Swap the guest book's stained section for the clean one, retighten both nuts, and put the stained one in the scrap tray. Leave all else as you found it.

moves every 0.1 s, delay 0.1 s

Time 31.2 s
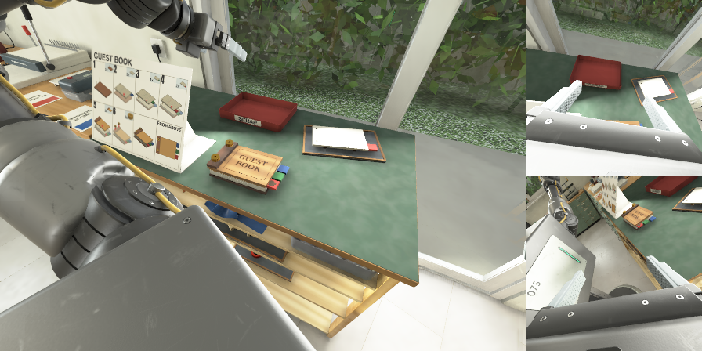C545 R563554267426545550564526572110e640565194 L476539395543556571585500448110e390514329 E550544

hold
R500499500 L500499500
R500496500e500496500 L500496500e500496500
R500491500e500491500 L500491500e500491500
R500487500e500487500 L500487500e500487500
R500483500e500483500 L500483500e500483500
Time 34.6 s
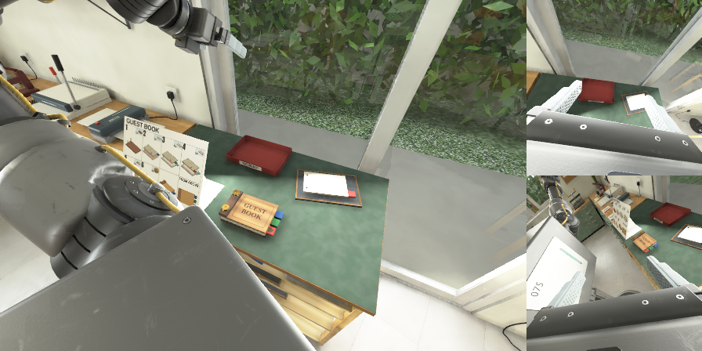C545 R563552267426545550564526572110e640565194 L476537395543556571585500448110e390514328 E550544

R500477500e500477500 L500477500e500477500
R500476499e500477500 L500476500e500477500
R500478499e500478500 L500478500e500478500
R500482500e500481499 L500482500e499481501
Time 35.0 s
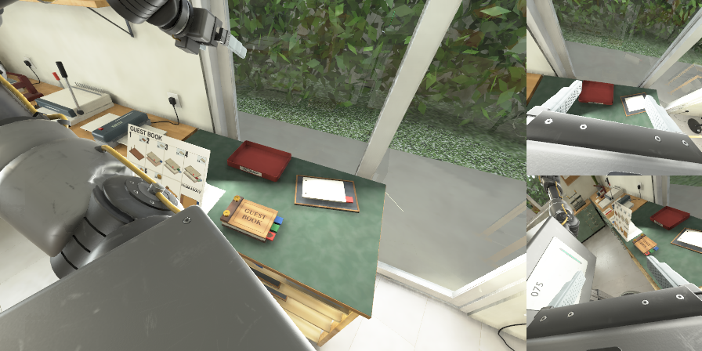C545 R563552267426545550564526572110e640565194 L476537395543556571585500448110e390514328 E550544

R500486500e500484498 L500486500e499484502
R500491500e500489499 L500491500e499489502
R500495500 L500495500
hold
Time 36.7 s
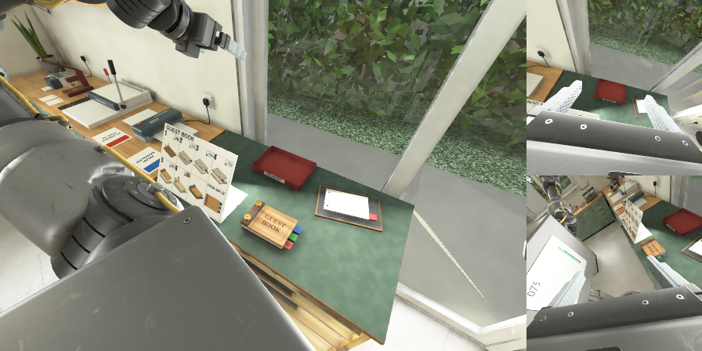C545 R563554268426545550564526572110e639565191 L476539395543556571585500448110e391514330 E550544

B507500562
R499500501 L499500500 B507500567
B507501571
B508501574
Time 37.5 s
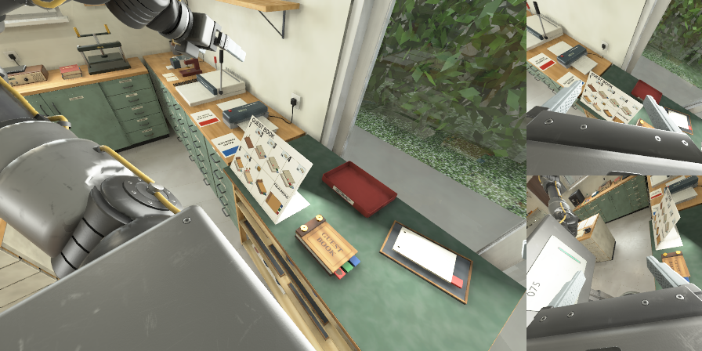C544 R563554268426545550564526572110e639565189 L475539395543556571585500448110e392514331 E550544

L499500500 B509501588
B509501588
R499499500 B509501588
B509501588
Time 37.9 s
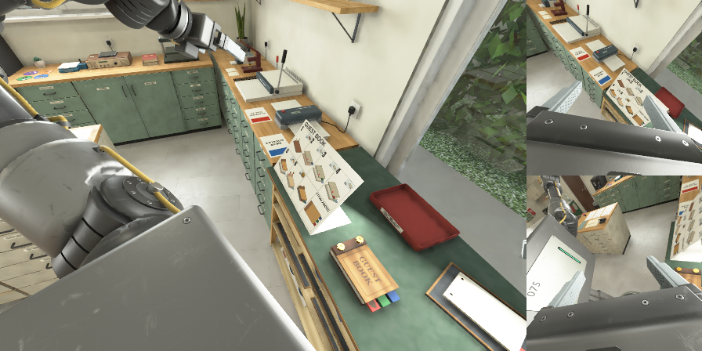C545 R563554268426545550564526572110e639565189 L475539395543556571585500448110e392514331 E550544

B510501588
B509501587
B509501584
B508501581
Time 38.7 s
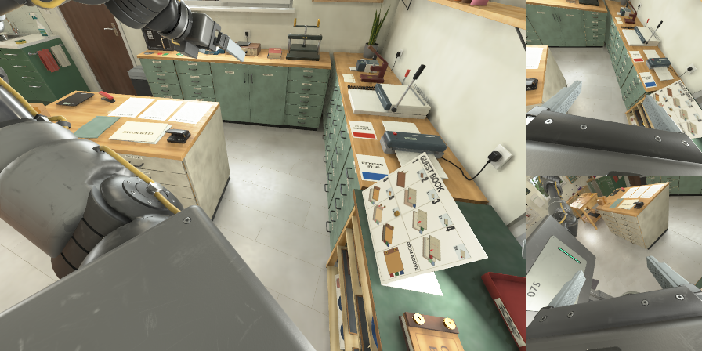C545 R563554268426545550564526572110e639565190 L475539395543556571585500448110e392514331 E550544

L501500500 B506501562
R500500499 B506501557
B505501552
B505501547
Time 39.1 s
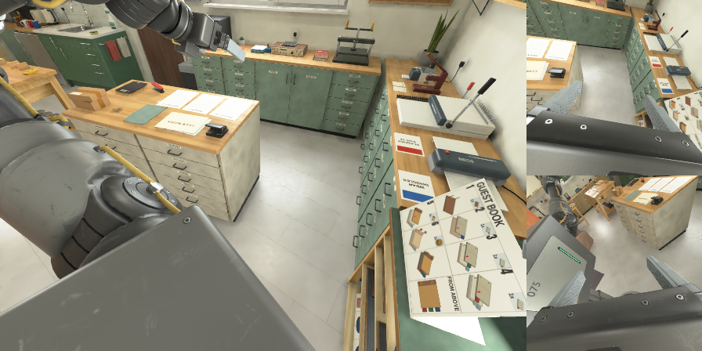C545 R563554268426545550564526572110e639565191 L475539395543556571585500448110e391514330 E550544

L501499500 B504501540
B504501534
B503501527
R501500499 L501500499 B502500521
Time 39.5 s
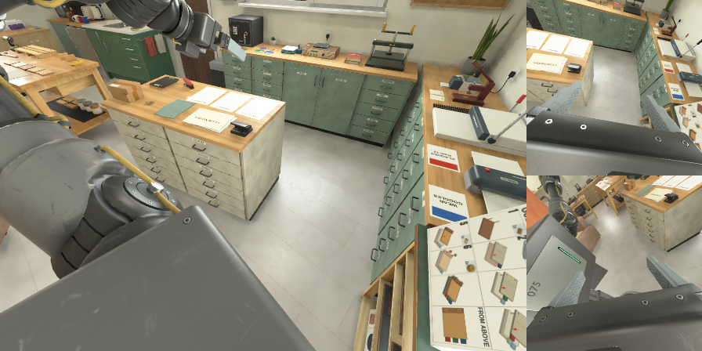C545 R563554268426545550564526572110e640565192 L476539395543556571585500448110e390514329 E550544

B501500514
L501500499 B500500508
L501499499
hold
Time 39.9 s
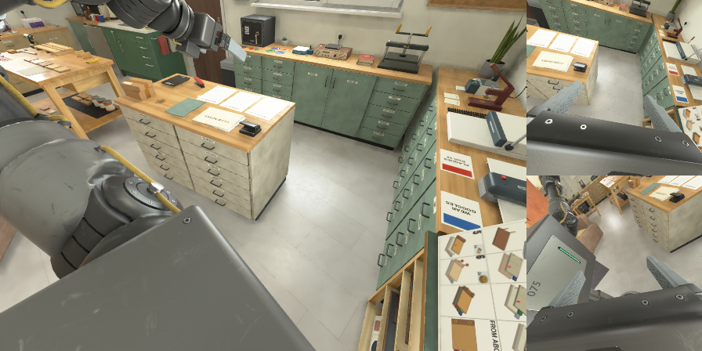C545 R563554268426545550564526572110e640565194 L476539395543556571585500448110e390514328 E550544

hold
hold
hold
hold
hold
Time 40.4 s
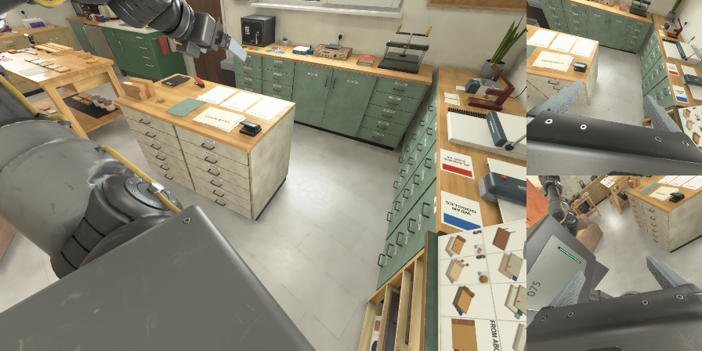C545 R563554268426545550564526572110e640565194 L476539395543556571585500448110e390514328 E550544

E493501
E475503
E447506
E416510
E386514
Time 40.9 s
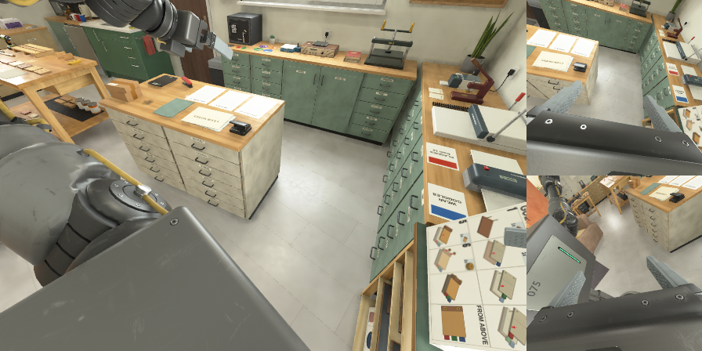C545 R560554273422545543558526577110e642565205 L463539393537556574589500455110e382513319 E545545

E363517
E345519
E335520
E332520
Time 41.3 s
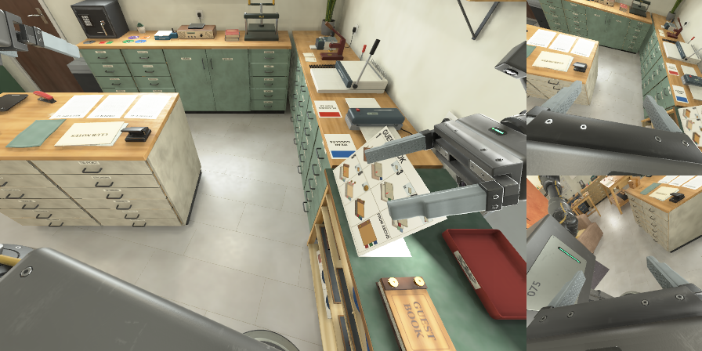C549 R530552298411545498511526596110e635564281 L386537353495556583600500506110e353512248 E515549

E338520
E353518
E374515
E401512
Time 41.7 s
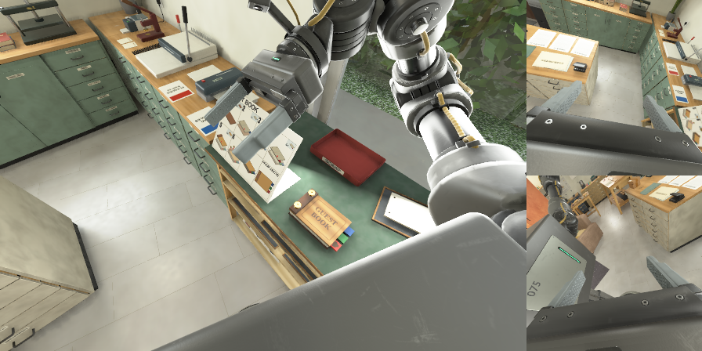C554 R480551302432545442447526581110e572562357 L334536252443556560573500568110e375511151 E475553

E433508
hold
hold
hold
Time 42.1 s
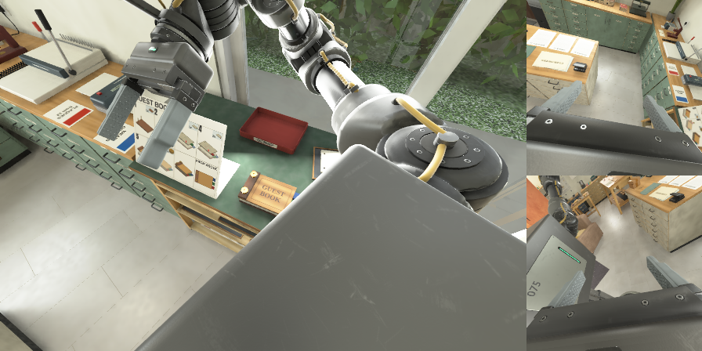C556 R457550292457545422423526558110e525561374 L337535195426556537545500589110e410510114 E455556

hold
hold
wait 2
R502504503500501498460
R504509507501502496460
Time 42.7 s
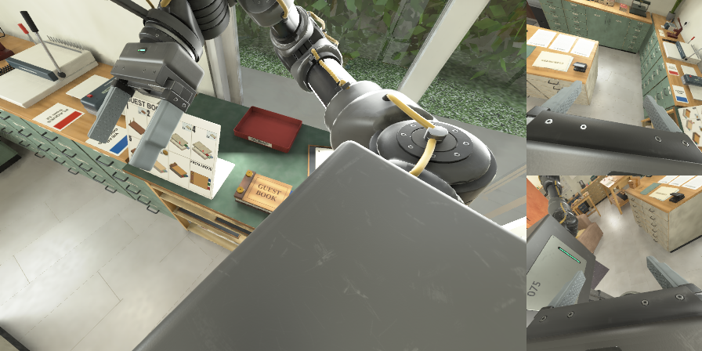C556 R456550291458545421422526556110e522561375 L338535192425556536544500590110e413510112 E454556

R507518514502504492460
R509526521502505488460
R512534527503507484462
R514540531503509482500e533493505
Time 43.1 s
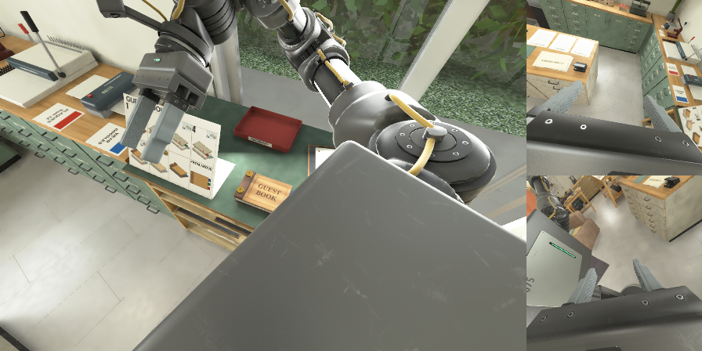C556 R459557297460551424428534561058e527562376 L338535192425556536544500590110e413510112 E454556

R515542533504510482500e536491504
R515542534504511482500e534487504
R516542533505511482500e530485502
R515541533505512482500e527483501
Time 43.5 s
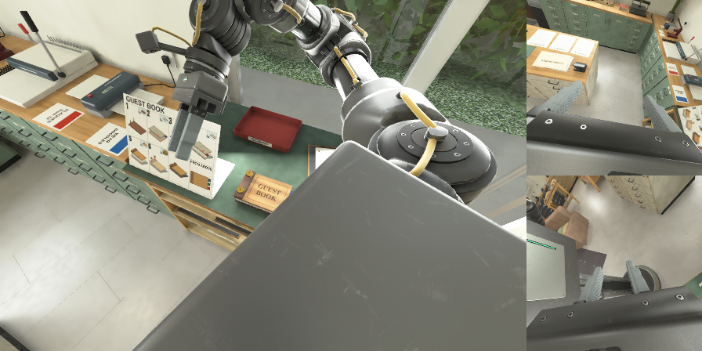C556 R464573309464564432447546571042e539560377 L338535192425556536544500590110e413510112 E454556

R515542534505513483500e525484501
R515541534505513483500e520486499
R515541534506513484500e515489499
R515542534506514484500e513488499
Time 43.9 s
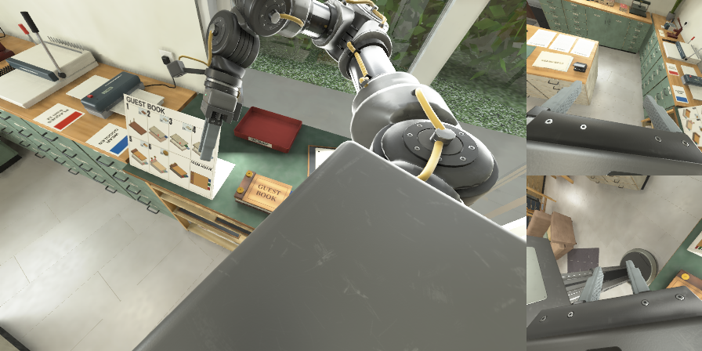C556 R470590322469575442470551581042e549554377 L338535192425556536544500590110e412510112 E454556

R515541533507515485500e511489500
R515541534507515486500e509490498
R515540534507515486500e505492499
R515540534507515486500e502497501
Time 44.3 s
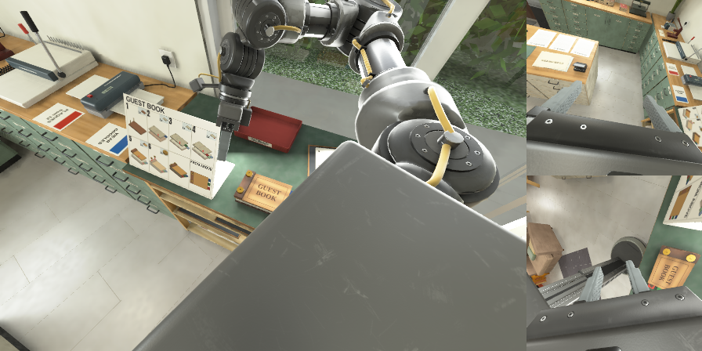C556 R476606335475585454497547588042e553550377 L338535192425556536544500590110e413510112 E454556

R515540533508516487500e501499500
R515541533508516488500e501500501
R514542531508517488500e497504501
R513544529508517489500e495510501
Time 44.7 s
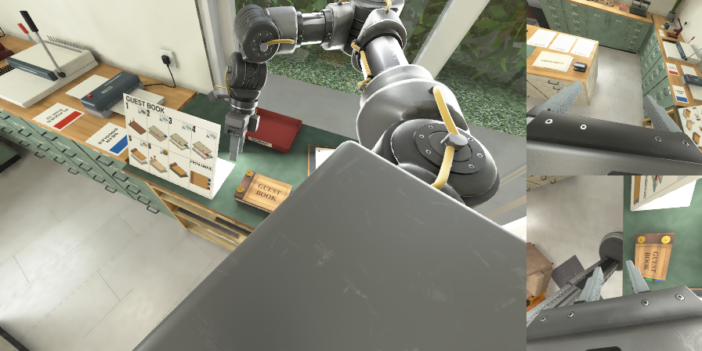C556 R481621348482592466523537590042e554549377 L338535192425556536544500590110e413510112 E454556

R511546525509517490500
R510548523509517490500
R509548521509517491500
R509549521510517491500
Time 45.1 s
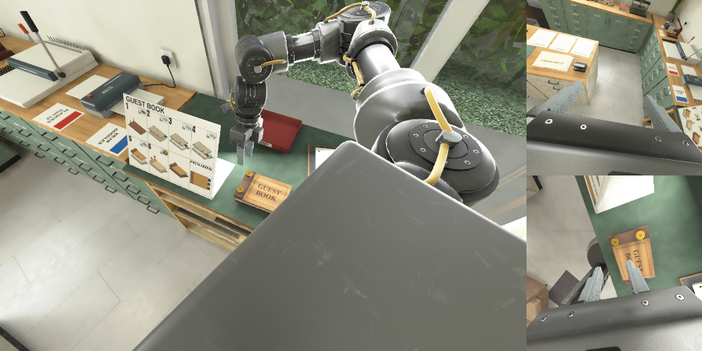C556 R486639357490597480547523585042e552554377 L338535192425556536544500590110e413510112 E454556

R509548520510517492500
R509546518510516493500
R508540516509515495500
R505531513507512496500
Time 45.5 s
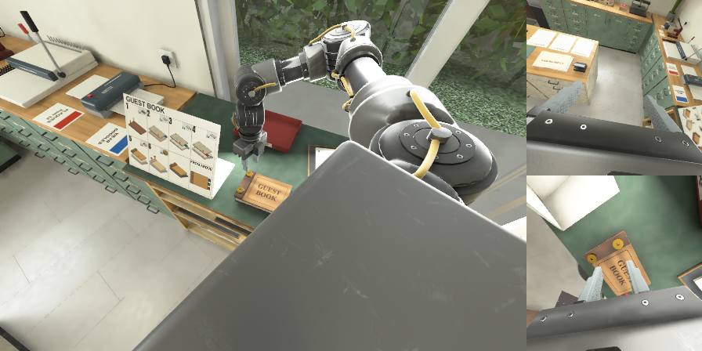C556 R489657365497600494566507575042e547563376 L338535192425556536544500590110e413510112 E454556

R503520509505508497500
R502512504503504499500
R501505502502502500500
hold
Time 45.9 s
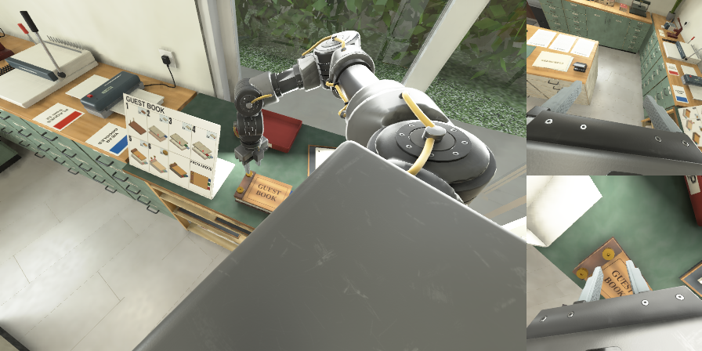C556 R491664368500600500573500568042e544568376 L338535192425556536544500590110e413510112 E454556

R500500500
hold
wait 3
R497501500
R494502501
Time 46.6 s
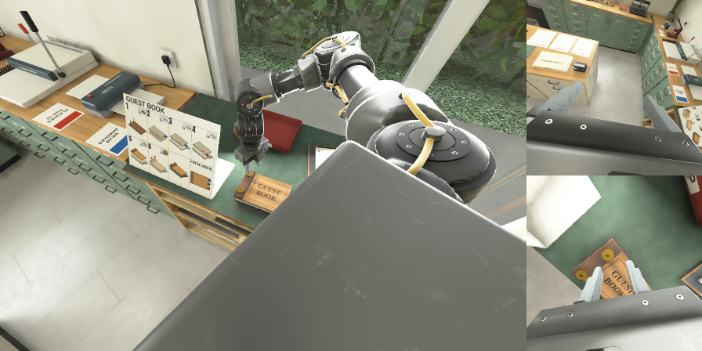C556 R491664368500600500574500568042e544568376 L338535192425556536544500590110e413510112 E454556

R491507502
R490512502e486504499
R491519501
R494522501
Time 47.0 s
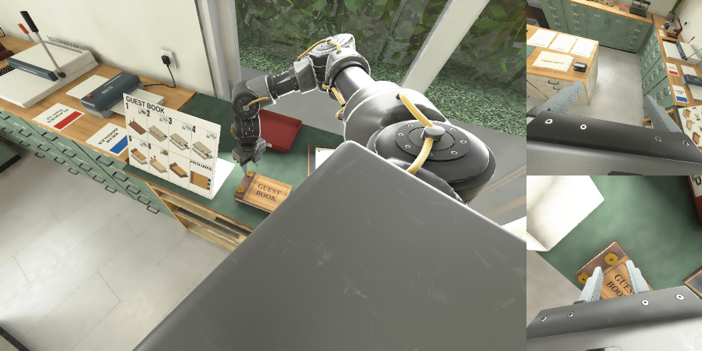C556 R488667369500600500574500568042e541570376 L338535192425556536544500590110e413510112 E454556

R498522500
R500519500500500500493
R501513500
R500508500500504500500
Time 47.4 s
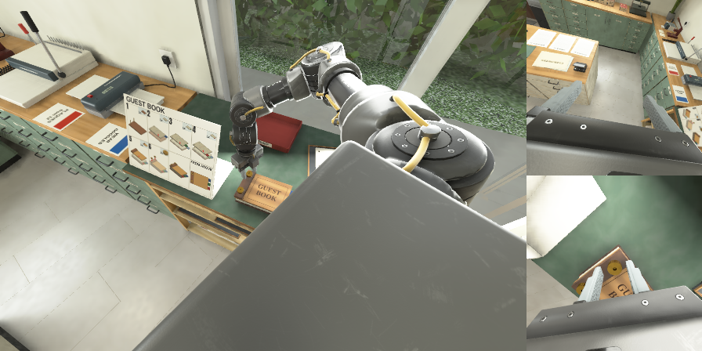C556 R486675369500600500574500568042e538574374 L338535192425556536544500590110e413510112 E454556

R500503500500522500500
R500501500500544500500
R500500500500557500500
R500500500500557500465
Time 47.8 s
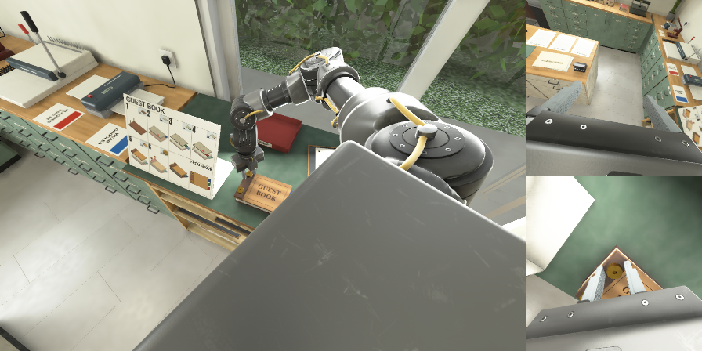C556 R486677369500600500589500546035e538576374 L338535192425556536544500590110e413510112 E454556

R500500500500535500500
R500500500500508500500
R500500500500476500500e497494502
R500500500500453500500
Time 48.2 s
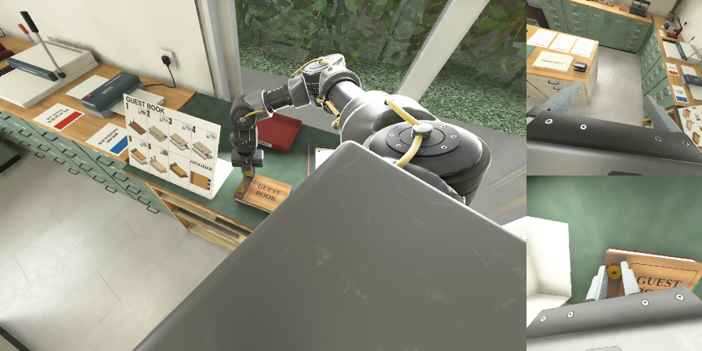C556 R486677369500600500600500499025e539579373 L338535192425556536544500590110e412510112 E454556

R500500500500441500500
R500500500500439500500
R500500500500438500500
R500500500500442500500e494490502
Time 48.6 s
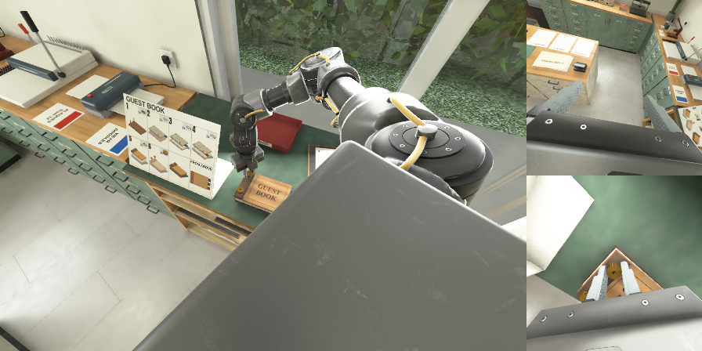C556 R486677369500600500579500562025e538576374 L338535192425556536544500590110e413510112 E454556

R500500500500460500500
hold
hold
hold
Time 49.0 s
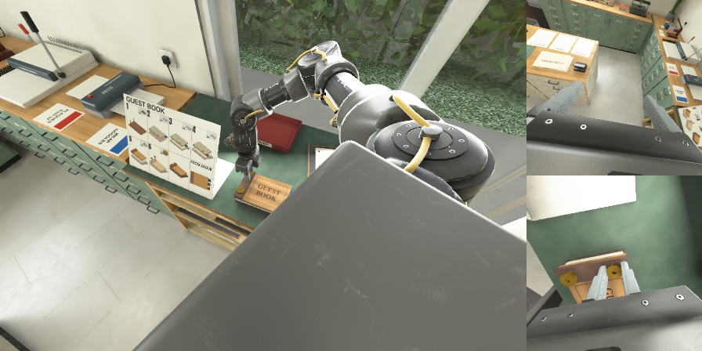C556 R486677369500600500534500594025e536573375 L338535192425556536544500590110e413510112 E454556

R500500500500506500515
R500500500500514500510
R500500500500531500500
R500500500500546500500
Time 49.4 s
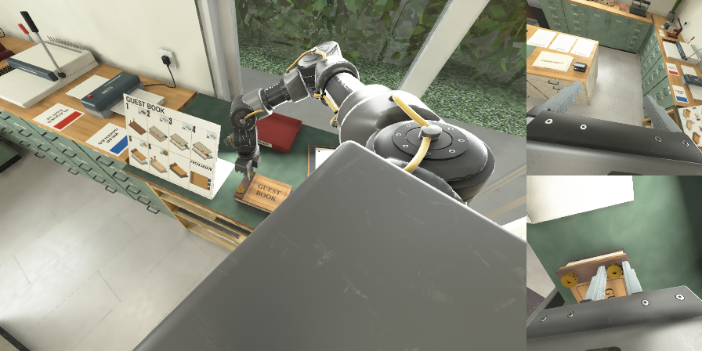C556 R486677369500600500541500591036e536573374 L338535192425556536544500590110e412510112 E454556

R500500500500557500500
R501500500500559500500
R500500500500559500500e503505499
R500500500500559500500
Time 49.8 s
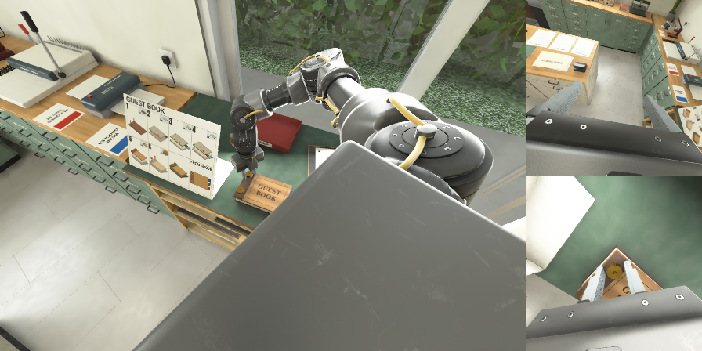C556 R486677369500600500589500546035e538577374 L338535192425556536544500590110e413510112 E454556

R499500500500558500500
R500500500500558499500
R500500500500559499500
R500500500500559500500
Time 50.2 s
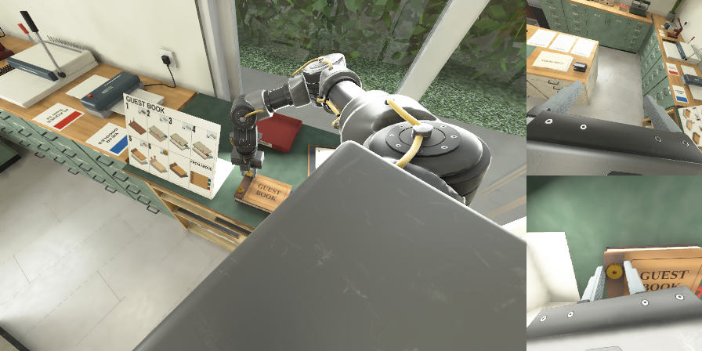C556 R486677369500600500596500471035e540579373 L338535192425556536544500590110e413510112 E454556

R500500500500559500500
R501500500500559500500
R500500500500558500500e502505498
R500500500500558500500
